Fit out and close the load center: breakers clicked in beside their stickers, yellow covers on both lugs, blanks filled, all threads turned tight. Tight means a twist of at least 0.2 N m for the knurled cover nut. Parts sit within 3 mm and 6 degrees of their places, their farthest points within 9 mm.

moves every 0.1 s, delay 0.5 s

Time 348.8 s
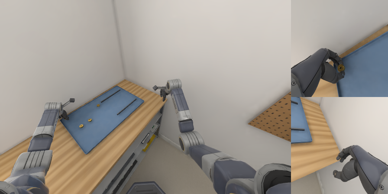C544 R541635388500600499491501600034t515522625i524571625m506572625r490540566l478539560e557616293 L348656355500600500584500446018t515470624i524437625m507437625r490460561l479460555e399608266 E497543

L551489498499519500500r500499498l500499498e502511489
L554496498499521500500e506514490
L555500499500521499500e508514492
L551500499500520499500e507511494
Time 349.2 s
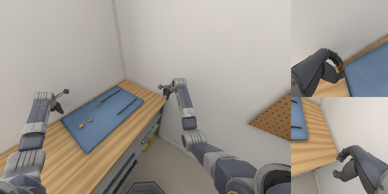C544 R544635390500600500488500599034t515522625i524571625m506572625r490540566l478539560e559615294 L353637355499600500580501441018t514470624i524437625m507437625r490459558l478459553e397605266 E497543

L540500499500516500500
L528499499500511500500
L515499499500506499500
hold
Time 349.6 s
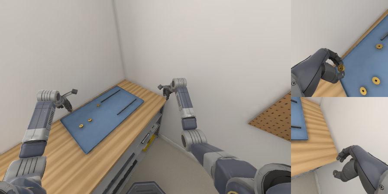C544 R544635390500600500488500599034t515522625i524571625m506572625r490540566l478539560e558615294 L375634355499600500559500419018t514470624i524437625m507437625r490458556l478458551e398611260 E497543

L501499499
hold
hold
B500501505
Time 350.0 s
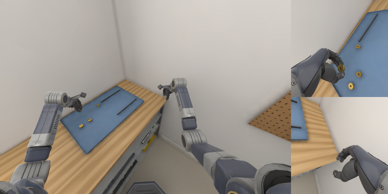C544 R543635390500600500488500599034t515522625i524571625m506572625r490540566l478539560e558615294 L388634355499600500544500410018t514470624i524437625m507437625r490458556l478458551e400614259 E497543

B499502515
B498504526
B497505535
B496506544
B496507553
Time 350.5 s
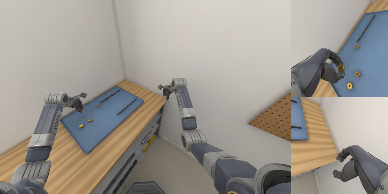C544 R544635390500600500488500599034t515522625i524571625m506572625r490540566l478539560e558615294 L388634355500600500544500410018t514470624i524437625m507437625r490458556l478458551e400614259 E497543

B495509561
B495510567
B494510572
B494510576
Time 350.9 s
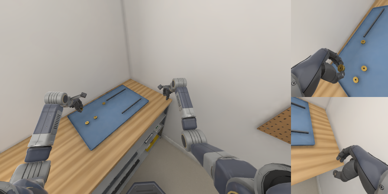C544 R543635390500600500488500599034t515522625i524571625m506572625r490540566l478539560e556615294 L388634355500600500544500410018t514470624i524437625m507437625r490458556l478458551e399614257 E497543

R501499498 B493511578
B494511579
B494511579
Li499505499m499506498r500499500 B494511577
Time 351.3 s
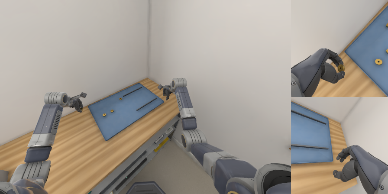C544 R543635390500600500488500599034t515522625i524571625m506572625r490540566l478539560e555615295 L388634355500600500544500410018t514470624i524437625m507437625r490458556l478458551e398614255 E497543

B494511573
B494510568
B495508563
L502498499500500501500 B495507555
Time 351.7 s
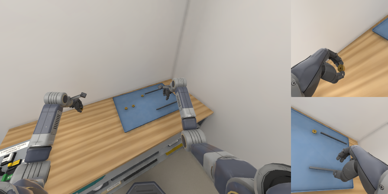C544 R544635390500600500488500599034t515522625i524571625m506572625r490540566l478539560e556616295 L388634355500600500544500410018t514470624i524437625m507437625r490458556l478458551e399614256 E497543

B496507547
B497506538
B498504529
B499502518
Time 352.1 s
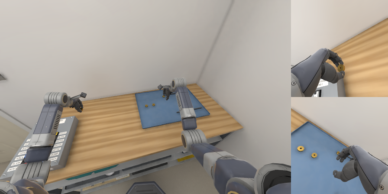C544 R544635390500600500488500599034t515522625i524571625m506572625r490540566l478539560e557615294 L388634355500600500544500410018t514469624i524437625m506437625r490457556l478458551e400614256 E497543

B500501508
hold
L502499499
hold
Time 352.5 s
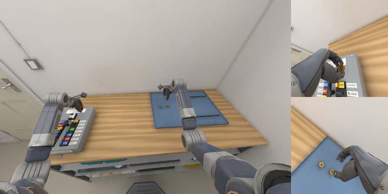C544 R544635390500600500488500599034t515522625i524571625m506572625r490540566l478539560e558615294 L388634355500600500544500410018t514469624i524437626m506437625r490457556l478458551e400614258 E497543

hold
hold
hold
hold
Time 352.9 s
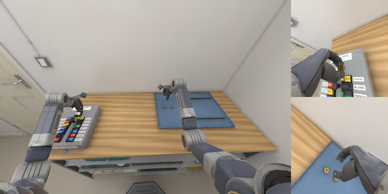C544 R544635390500600500488500599034t515522625i524571625m506572625r490540566l478539560e558615294 L388634355499600500544500410018t514469624i524437626m506437625r490457556l478458551e400614259 E497543

R502510499
R502522499
R503535498
R504543499500501500500
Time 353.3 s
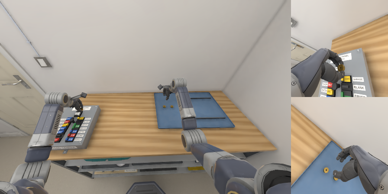C544 R544635390500600500488500599034t515522625i524571625m506572625r490540566l478539560e558616294 L388634355499600500544500410018t514469624i524437626m506437625r490457556l478458551e401614259 E497543

R503545499
R502541498
R501532498
R501521499
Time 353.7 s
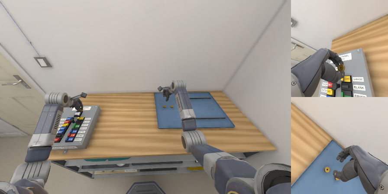C544 R544642390500600500488500599034t515522625i524572625m506572625r490540566l478539560e558618291 L388634355499600500544500410018t514469624i524437626m506437625r490457556l478458551e400614259 E497543

R501510499
hold
hold
hold
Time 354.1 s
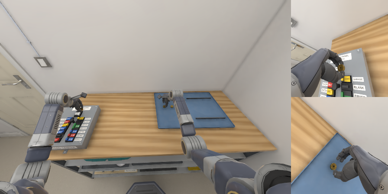C544 R545661390500600500489500599034t515522625i524572625m506572625r490540566l478539560e558621287 L388634355499600500544500410018t514469624i524437626m506437625r490457556l478458551e400614259 E497543

hold
Rt500505500i500496500m500496500 L510499494500504500500
Rt500513500i500488500m500488500 L521499488500508500500
Rt500512500i500488500m500488500 L532499482500513500500
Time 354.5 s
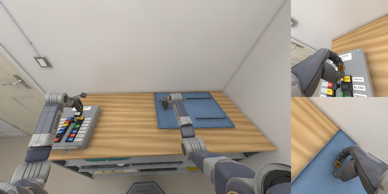C544 R545665390500600500489500599034t515522625i524572625m506572625r490540566l478539560e558622287 L388634355499600500544500410018t514469624i524437626m506437625r490457556l478458551e400614259 E497543

Rt500503500i500499500m500499500 L540499478500517500500
Rt501506497i499499498m500500498r500500499l501500499 L543499476500518500500
Rt502512496i499497498m500498498r500500497l501500497 L541499477500517500500t500489497i499507498e507510486
Rt502513496i499494498m500495498 L533499482500514500500e504506490
R500497499t501511497m500494498r500500497 L522499488499509500500
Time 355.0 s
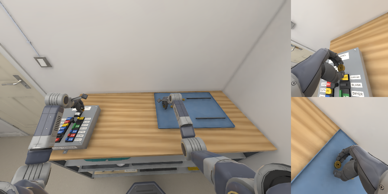C544 R545665390500600500489500599021t515529625i524565626m506565626r490540566l478539560e558622287 L394634352499600500536500407018t514469624i524437626m506437625r490457556l478458551e402617255 E497543

R500490499t501511497i499492498m500493498r500500497l501500498 L511500493499505499500
R500479499l501500498
R500465499r500500497l500500498 L500499499
R500454499t501512496r500500497l500500498
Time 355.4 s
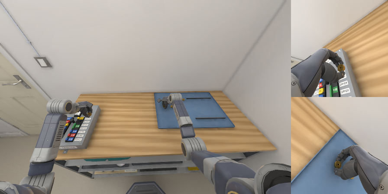C544 R545665390500600500489500599019t515531624i524565625m506566625r490540564l479539558e558622287 L411634343499600501511501401018t514469624i524437625m506437625r490457556l478458551e406622249 E497543

R499448497500498500500
R494449493500494500500r500501498l500501498
R482462483500485500500
R469478472500476500500
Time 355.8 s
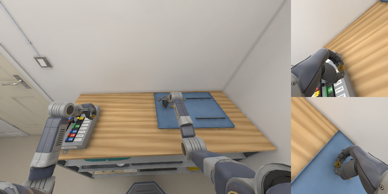C544 R545659390500600500489500599018t515531624i524564625m507565625r490540561l479539555e558621288 L415634341500600500505500400018t513469624i524437625m506437625r490457556l478458551e406623248 E497543

R461491466499471500500r499501499l500501498
R459498464499469500500
R458500464500468500500
R458500464500467501500r500501499 L501499499
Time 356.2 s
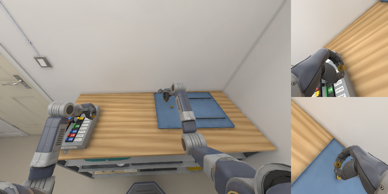C544 R542637388500600501482499598018t515531624i524564625m507565625r491540558l479540553e558618291 L415634341500600500505500400018t513469624i524437625m506437625r490457556l478458551e406623249 E497543

R458500464499467501500
R458501463499468500500
R459501463499468500500
R459501463499468501500
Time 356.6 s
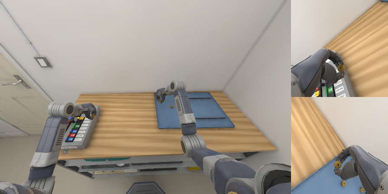C544 R526634374500600501443500582018t515531624i524564625m507565625r490541557l478541551e557621288 L415634341500600500505500400018t513469624i524437625m506437625r490457556l478458551e406623249 E497543

R459500464500468501500
R459500464500468500500
R459499465500469500500
R459499465499469501500
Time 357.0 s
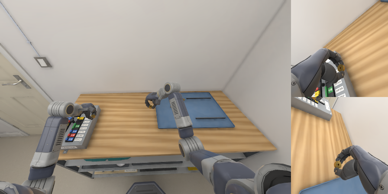C544 R508634358500600501411500546018t515531624i524564625m507565625r490542556l478541551e554622287 L415634341500600500505500400018t513469624i524437625m506437625r490457556l478458551e406623249 E497543

R460499464499469501500
R462499466500470500500
R470500473500477500500 Lt502489497m500505498
R481499481499484500500
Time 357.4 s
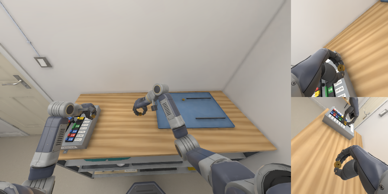C544 R490634343500600501400500499018t515531624i524564625m507565625r490542556l478541551e548619289 L415634341500600500505500400018t513469624i524437625m506437625r490457556l478458551e406623249 E497543

R492499490500492501500
R498499497500498501500
hold
hold
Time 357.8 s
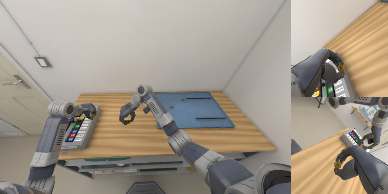C544 R472634328500600500411500455018t515531624i524564625m507565625r490542556l478541551e539615292 L416634341500600500505500400018t513469624i524437625m506437625r490457556l478458551e406623249 E497543

B500501501
B501506509
B503515525
B504525542
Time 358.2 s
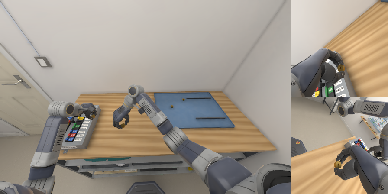C544 R468634325500600500416500446018t515531624i524564625m507565625r490542556l478541551e537613293 L416634341500600500505500400018t514469624i524437625m506437625r490457556l478458551e406623249 E497543

B505534555
Rt500512497i499494499m499493497r500501499l500501500 B505539562
B505540565
B505538562
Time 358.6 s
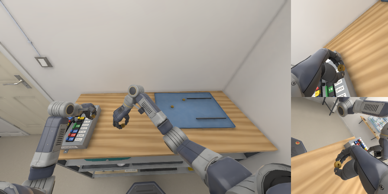C544 R468634325499600500416499446018t515531624i524564625m507565625r490542556l478541551e534613294 L415634341499600500505500400018t514469624i524437625m506437625r490457556l478458551e403623248 E497543

R504498497 B505532553
B503523539
B502513522
hold
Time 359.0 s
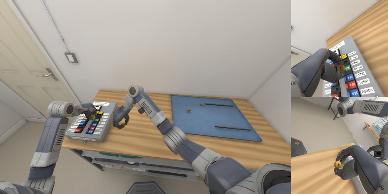C544 R468634325500600499416499446018t515531624i524564625m506564625r490543556l478542551e533613293 L415634340500600500505500400018t514469624i524437625m506437625r490457556l478458551e404623246 E497543

hold
hold
hold
hold
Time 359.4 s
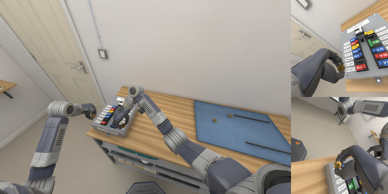C544 R470634325500600500416500446018t514531624i524564625m506564625r490543556l478542551e539614293 L417634341500600500505500400018t514469624i524437625m506437625r490457556l478458551e408623248 E497543

hold
hold
hold
hold
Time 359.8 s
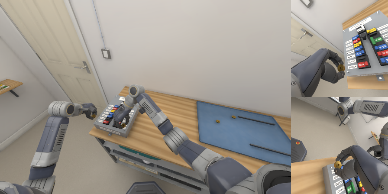C544 R468634325499600499416499446018t514531624i524564625m506564625r490543556l478542551e537614293 L416634341500600500505500400018t514469624i524437625m506437625r490457556l478458551e405623249 E497543

R501508499 L501499499
R499517499
R499522499
R500523500
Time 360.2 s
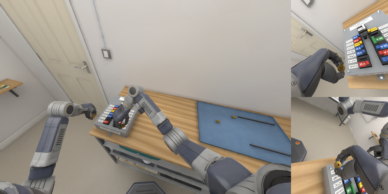C544 R469634325500600500416500446018t514531624i524564625m506564625r490543556l478542551e538613293 L416634341500600500505500400018t514469624i524437625m506437625r490457556l478458551e407623249 E497543

R501520500
R501514499
R501511498t502512497i499494498m500494498
R501508499
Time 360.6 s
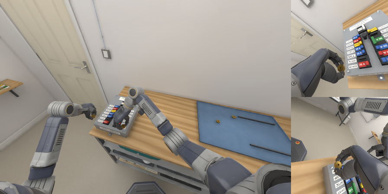C544 R468639325500600499416500446018t514531624i524564625m506564625r490543556l478542551e538615291 L415634341500600500505500400018t514469624i524437625m506437625r490457556l478458551e406623249 E497543

R501504499
hold
hold
Rt501510497i499496499m500496498
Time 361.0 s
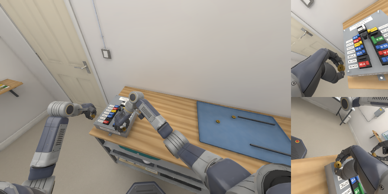C544 R468647325500600499416500446018t514531624i524564625m506564625r490543556l478542551e538617290 L415634341500600500505500400018t514469624i524437625m506437625r490457556l478458551e406623249 E497543

R501500499t500503499i500499499m500498499
Rt500499500i500501500m500501500
Rt500498500i500502500m500502500
Rt500497500i500503500m500503500
Rt500496500i500504500m500504500
R501499499t500494500i500506500m500506500r500498504l500498503
Rm500504500l500499503
Rr500498507l501498506
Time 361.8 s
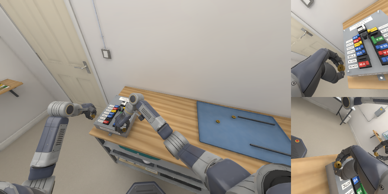C544 R468649325500600500416500446022t514529624i524565625m506566625r490543556l478542551e538617289 L415634341500600500505500400018t514469624i524437625m506437625r490457556l478458551e406623249 E497543

Rr500499505l501499503
R500499498t501499500
R495499495r500500502l500500502
R491499491r500500502
R494499488r500500502
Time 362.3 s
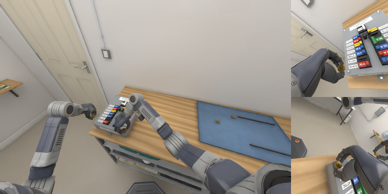C544 R468649325500600500416500446033t514523624i524571625m506571625r490541559l478541553e539617289 L415634341500600500505500400018t514469624i524437625m506437625r490457556l478458551e406623249 E497543

R499499487r500500502l500500502 Lt503489497i499507497m500505499
R498499487t501506500
R495499488t501508499
R491499491t501510499l501499501
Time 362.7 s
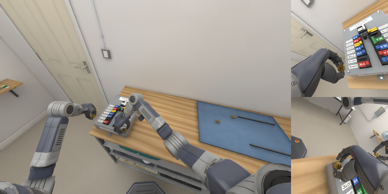C544 R466649324500600499416500446035t515522624i524571625m506571625r490540564l478540557e537617289 L415634341500600500505500400018t514469624i524437625m506437625r490457556l478458551e406623249 E497543

R489499495t499512499
R488499501t497511499
R489499506t495508499
R494499510t493504499
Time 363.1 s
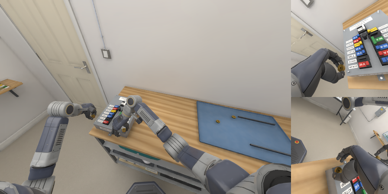C544 R465649320500600500416500446041t516515625i524571625m506571625r490540566l478540559e537619287 L415634341500600500505500400018t515470624i524437625m506437625r490457556l478458551e406623249 E497543

R498500512t493499500
R503500512t494496500
R508500509t497493501 Lt500488497i498507498
R512499506t499491501
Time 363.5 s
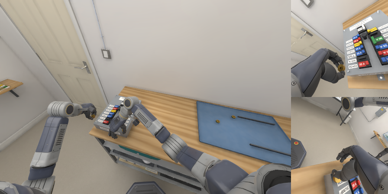C544 R460649319500600499416500446029t520527624i524571625m506571625r490540566l479539560e535618288 L415634341500600500505500400018t515470624i524437625m506437625r490457556l478458551e406623249 E497543

R513500502t501489502
R514501497t503488502
R514500493t506488502
R510500489t509492501
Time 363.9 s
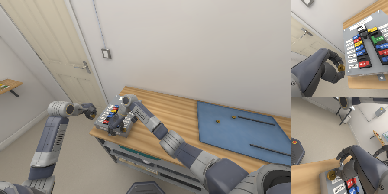C544 R459648323500600499416500446025t512532623i524571625m506571625r490540566l479539560e534615290 L416634341500600500505500400018t515470624i524437625m506437625r490457556l478458551e407623249 E497543

R505500486t510497501
R499500486t508502500
R495500489t505504500
R492499493t502506500
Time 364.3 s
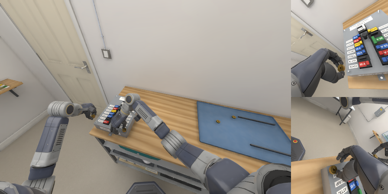C544 R464648324499600500416500446035t507522624i524571625m506571625r490540566l479539560e537617289 L416634341500600500505500400018t514469624i524437625m506437626r490457556l478458551e407623249 E497543

R490499497t500506500
R490499501t497507500
R492499505t494506499
R494499509t491505499
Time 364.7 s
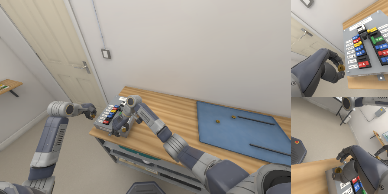C544 R464649319500600500416500446041t518515625i524571625m506571625r490540566l479539560e537619287 L415634341500600500505500400018t514469624i524437625m506437626r490457556l478458551e406623249 E497543

R497500512t489502499
R502500513t489497500
R508501512t491494501
R513500508t494491501
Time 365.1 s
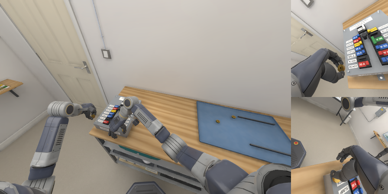C544 R460649319500600499416500446035t524521625i524571625m506571625r490540566l479539560e535618288 L415634341500600500505500400018t514469624i524437625m506437626r490457556l478458551e406623249 E497543

R515500503t497489502
R514501498t501488502
R513500494t504490502
R510500489t508494501
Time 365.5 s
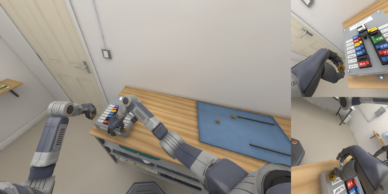C544 R459648323500600500416500446026t514530623i524571625m506571625r490540566l479539560e534615290 L416634341500600500505500400018t514469624i524437625m506437626r490457556l478458551e407623249 E497543

R505500487t509498501
R500500487t509503500
R496500489t506506500
R492499492t504508499
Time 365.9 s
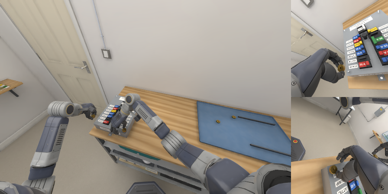C544 R464648324499600500416499446036t506520624i524571625m506571625r490540566l479539560e537617289 L416634341500600500505500400018t514469624i524437625m506437626r490457556l478458551e406623249 E497543

R490499496t501508499
R489499501t498510499
R490499505t496510499 Li499506498m500505497
R493499509t492508499
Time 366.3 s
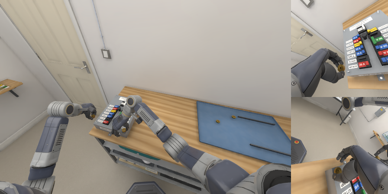C544 R464649319500600500416500446043t516514625i524571625m506571625r490540566l479539560e537619287 L415634341500600500505500400018t514469624i524437625m506437626r490457556l478458551e406623249 E497543

R498499512t490504500
R503500513t490499500
R508500511t492495501
R512500508t494492501
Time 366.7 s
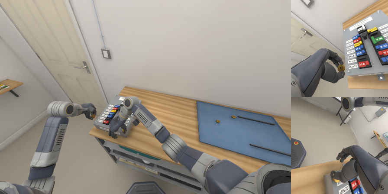C544 R460649319500600499416500446036t524521624i524571625m506571625r490540566l479539560e534618288 L415634341500600500505500400018t514469624i524437625m506437626r490457556l478458551e406623249 E497543

R514500504t497489502
R514501498t500487502
R514501494t504487502
R511501490t508489502
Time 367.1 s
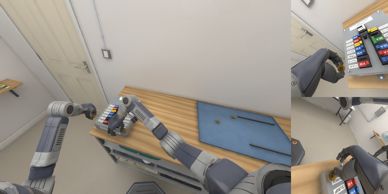C544 R459648323500600499416500446025t515532623i524571625m506571625r490540566l479539560e534615290 L416634341500600500505500400018t514469624i524437625m506437625r490457556l478458551e407623249 E497543

R506500487t511495501
R501499486t511501501
R496500488t509505500
R492500493t505507500
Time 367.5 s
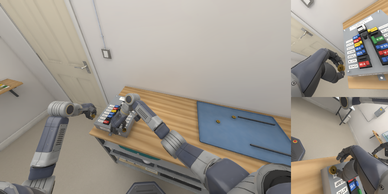C544 R463648324499600500416499446033t505524623i524571625m506571625r490540566l479539560e537617289 L416634341500600500505500400018t514469624i524437625m506437625r490457556l478458551e407623249 E497543

R490500496t501508499
R490499501t499507499
R491499506t496508499
R494499509t493506499
